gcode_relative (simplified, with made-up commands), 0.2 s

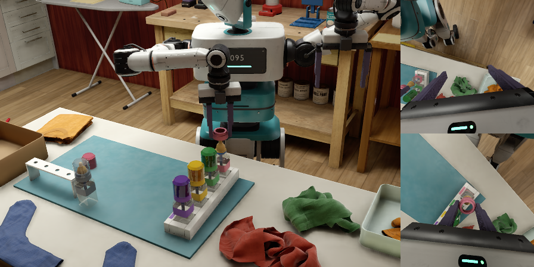R 390 -43 200, 0 -1 -100, -17 99 -1, 50. L 288 333 331, 0 0 -100, 0 100 0, 128. Base. Camera 1699 81 916, -87 -13 -48, -12 99 -5

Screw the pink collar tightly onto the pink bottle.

T1 G91 G1 X0.8 Y0.7 Z-0.5 A0.0 B0.0 C0.0 S45.9
